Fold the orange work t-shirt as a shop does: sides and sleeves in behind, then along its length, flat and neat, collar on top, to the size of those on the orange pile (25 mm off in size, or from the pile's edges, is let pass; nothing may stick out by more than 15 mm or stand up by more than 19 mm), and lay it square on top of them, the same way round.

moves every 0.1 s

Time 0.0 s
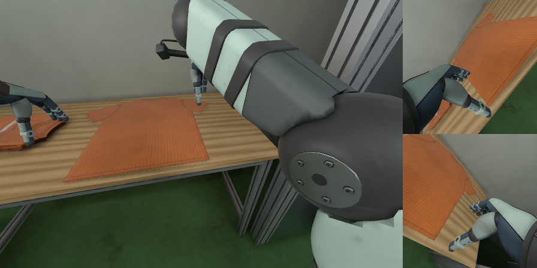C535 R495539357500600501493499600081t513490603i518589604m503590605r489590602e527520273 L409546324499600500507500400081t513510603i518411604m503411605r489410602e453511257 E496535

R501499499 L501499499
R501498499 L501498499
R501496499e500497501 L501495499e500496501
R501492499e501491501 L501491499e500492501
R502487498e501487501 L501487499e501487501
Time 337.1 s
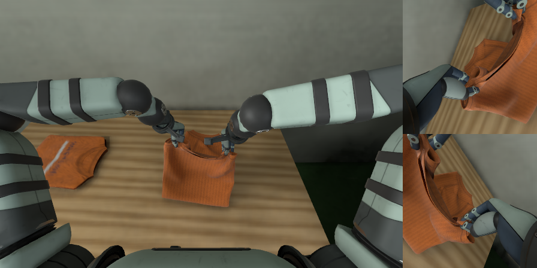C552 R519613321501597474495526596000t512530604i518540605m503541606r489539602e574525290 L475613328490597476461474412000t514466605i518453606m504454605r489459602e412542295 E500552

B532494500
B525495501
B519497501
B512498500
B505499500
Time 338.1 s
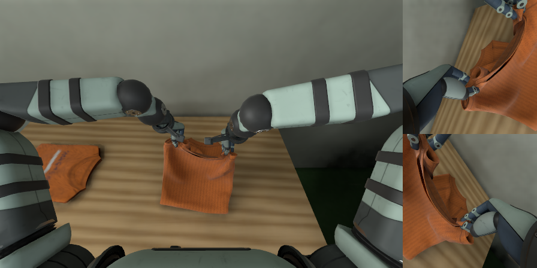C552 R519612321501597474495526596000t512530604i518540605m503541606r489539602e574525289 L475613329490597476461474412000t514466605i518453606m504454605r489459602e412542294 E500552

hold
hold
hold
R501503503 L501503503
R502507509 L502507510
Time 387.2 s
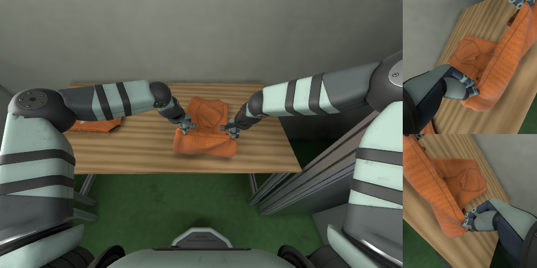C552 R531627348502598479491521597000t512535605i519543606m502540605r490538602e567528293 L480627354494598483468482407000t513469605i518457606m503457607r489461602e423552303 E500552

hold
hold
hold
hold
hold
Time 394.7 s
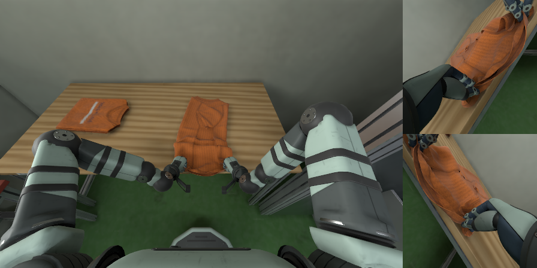C552 R528666330493597523472476593000t512536605i519543606m503540605r490539602e568563309 L477666330506598520474521406000t513469605i518457606m503457607r489461602e409580301 E500552

R501500495t501495498i499510500m500517501r499521502
R502500495t500477500i499521500m500520501r499525501e503503500
R502499495t501474500i499521499m501521500r500517499e502501500
R502499495i499515499m501512499r501508498e499501500
R500499496t500493499i499505499r501503499
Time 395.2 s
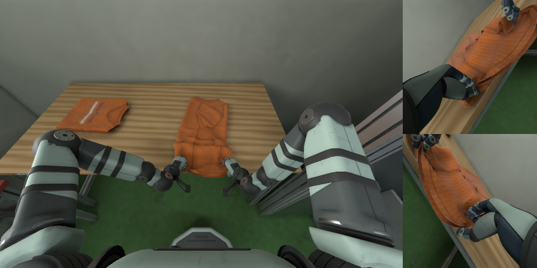C552 R528666328493597523473476593039t513514605i518565605m503565605r488564603e568564309 L477666330506598520474521406000t513469605i518457606m503457607r489461602e409580301 E500552

R501500496t500499500m500501500
R501500495t500501500
R502499495
R501498496
R500498497
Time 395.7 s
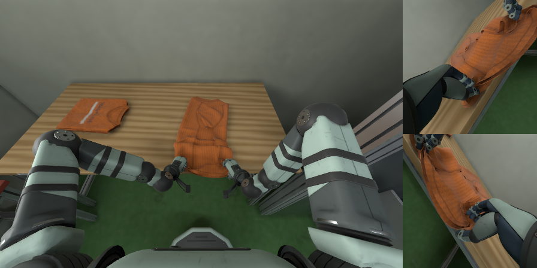C552 R529666327493597523473476593040t513513604i517566605m503566605r489566602e567564310 L477666330506598520474521406000t513469605i518457606m503457607r489461602e409580301 E500552

R500498497
R501497496
R500494497
R498490499
R497488500
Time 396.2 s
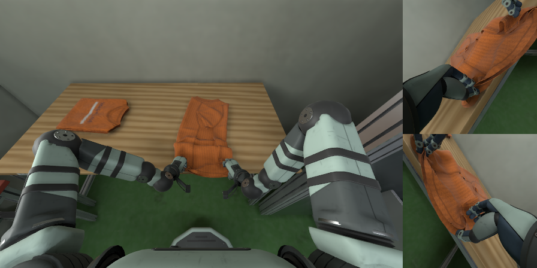C552 R528664326493597523472476593040t513513604i517566605m503566605r489566602e567562309 L477666330506598520474521406000t513469605i518457606m503457607r489461602e409580301 E500552

R497487500
R496487501
R496488501
R498493500
hold
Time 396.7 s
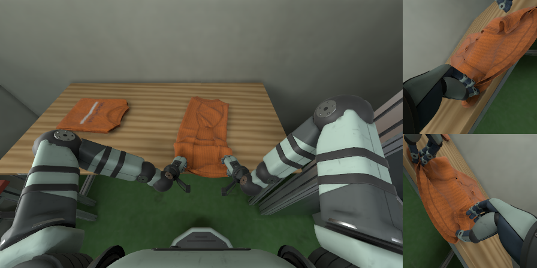C552 R526658327493597523473476593040t513513604i517566605m503566605r489566602e572557307 L477666330506598520474521406000t513469605i518457606m503457607r489461602e409580301 E500552

hold
hold
hold
hold
R501500499
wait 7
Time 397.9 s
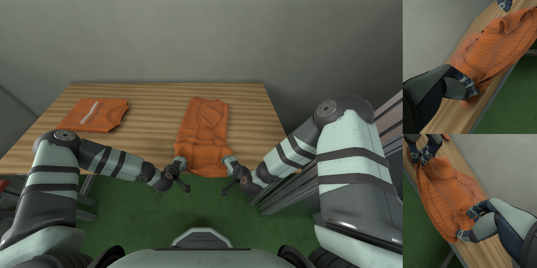C552 R526658327493597523472476593040t513513604i517566605m503566605r489566602e572557307 L477666330506598520474521406000t513469605i518457606m503457607r489461602e409580301 E500552

R499498501499497500500t500501500m500499500r500499500 L499500497t506458473
R497496504498494500500t500503500i500497500m500497500r500497500 L499500495t505465480i498519490m501510493r500496501
R495495506498491499500t500510499i500495500m500497499 L499499495t501489494i500500498m500494498r499486502
R494494506497489498500t500501500i500500501m500499500 L499499495t500514499i500481500m500483499r500473502
R494495506496488498500t500503500i500499500m500498500 L499500495t500522500i500478499m499481499r499475500e497502499
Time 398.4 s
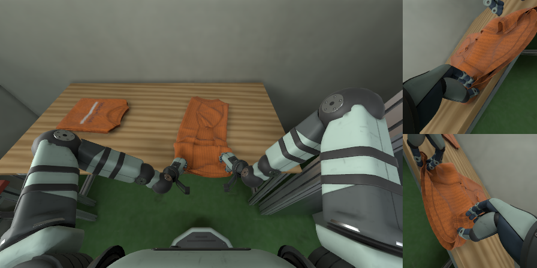C552 R524656329492598518458481589033t513518604i517563605m504563605r489563602e571552306 L476666328506598520474521406014t513472604i518446606m504446606r488441604e409580301 E500552

R495496507496488498500t500498500m500499500 L498500494t500525500i499478498m500483499r501485498
R495496507496487498500t500499500 L498499494t500513500i500490499m500489499
R495497506496486498500 L499499495t500504500i500497500m500495500
R496498505496486498500 L499500495i500501501m500499500
R496499505496487498500 L499500495t500499500
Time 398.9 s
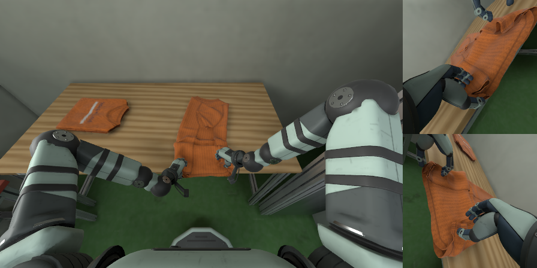C552 R521654333493599509437489577033t513517604i517562605m504562605r489563602e570547304 L475666326506598520474521406046t513490604i518432605m504432605r489432602e409580301 E500552

R497500505496488498500 L499499495
R497501504497489497500 L499499495
R497503504497489497500 L499498495
R497505504497489497500 L498498495
R499507502498490497500 L498496495
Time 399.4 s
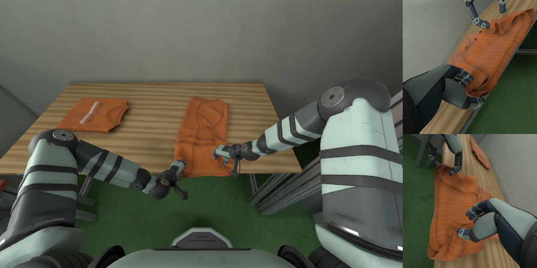C552 R520656335498600502421498562033t513517604i517562605m504562605r489563602e567546304 L475665324506598520474521406045t513489604i518432605m504432605r489432602e409579300 E500552

R500507501498491498500 L499493496
R500508500 L499491498
R500508499 L499491499
R500510499 L500490500
R500510499 L500490501
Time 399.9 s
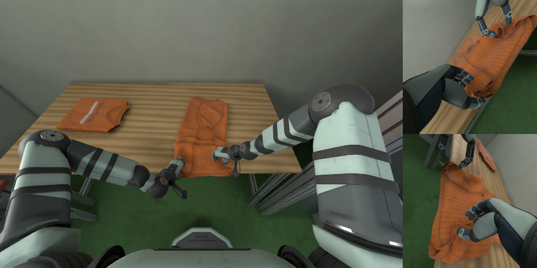C552 R520661336499600500418500557033t513517604i517562605m504562605r489563602e565550306 L474661323506598520474521406045t513489604i518432605m504432605r489432602e406577299 E500552

R500511498 L500492501
R501510499 L499494502
R501509499 L500497502e497501499
R500507499 L500499502e498502499
L500500500
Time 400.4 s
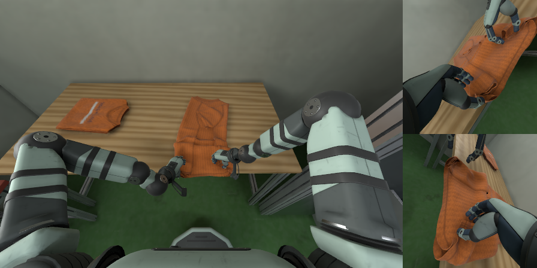C552 R520667335499600500418500557033t513517604i517562605m504562605r489563602e565555308 L474659325506598520474521406045t513489604i518432605m504432605r489432602e404577298 E500552

hold
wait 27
Rt500499500i500501500r500499500
R501500499t500502500i500498500m500497500r500495500
R501500500t500504500i500496500m500496500r500494500
Rm500496500r500494500
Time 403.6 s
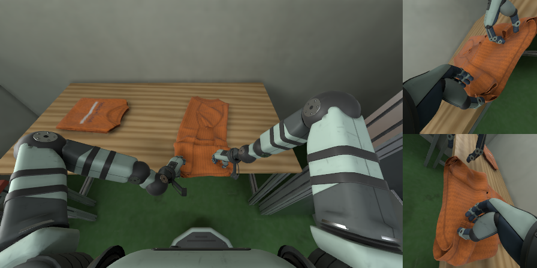C552 R520667335499600500418499557029t513518604i517560605m504560605r489559602e565556308 L474659325506598520474521406045t513489604i518432605m504432605r489432602e404577298 E500552

Rt500503500i500496500m500496500r500494500
Rt500503500i500496500m500496500r500494500
Rm500496500r500494500
Rt500503500i500496500m500496500r500494500
Rt500503500m500496500r500494500
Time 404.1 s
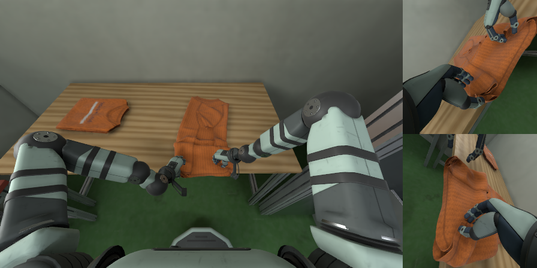C552 R520667336499600500418499557018t513523604i517554605m504553605r489549603e565556308 L474659325506598520474521406045t513489604i518432605m504432605r489432602e404577298 E500552

Rt500503500i501496500m500496500r500494500
Rt500504500i501496500m500496500r500494499
Ri500496500m500496500r500494499
Rt500504500i500496500m500495500r500494500
Rt500504500i500496500m500495500
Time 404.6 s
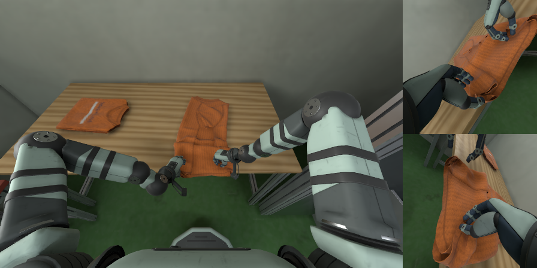C552 R520667336499600500418499557007t513528604i518548605m504546605r489540603e565556308 L474659325506598520474521406045t513489604i518432605m504432605r489432602e404577298 E500552

Rt500504500i500496500m500495500
Rt499504500i500496500m500495500
Rt499504500i500496500m500495500
Rt500504500i500495500m500495500
Rt500504500i500495499
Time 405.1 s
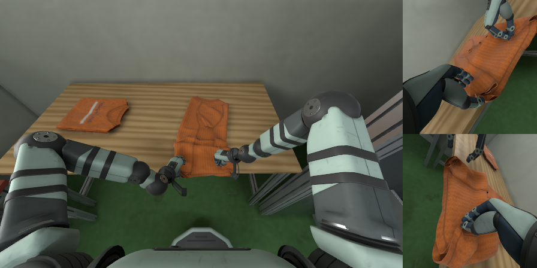C552 R520667336499600500418499557000t513533605i518543606m503539606r489538603e565556308 L474659325506598520474521406045t513489604i518432605m504432605r489432602e404577298 E500552

Rt500505500i500495498
Rt500506500i500496499
Rt500507499
Rt501512496i499496498m500497498
Rt503527487i497486493m501492495
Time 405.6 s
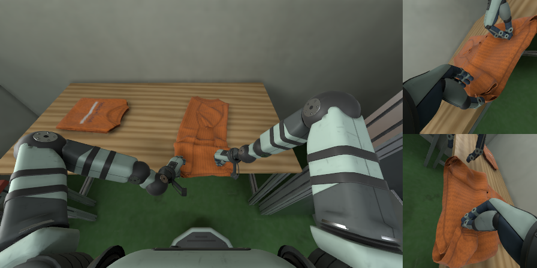C552 R520667336499600500418499557000t512536605i519542605m503539606r489538603e565556308 L474659325506598520474521406045t513489604i518432605m504432605r489432602e404577298 E500552

Rt506539476i496478488m502488492
Rt507539474i496476487m502488492
Rt507533477
R500500500t507526481m501493496
hold
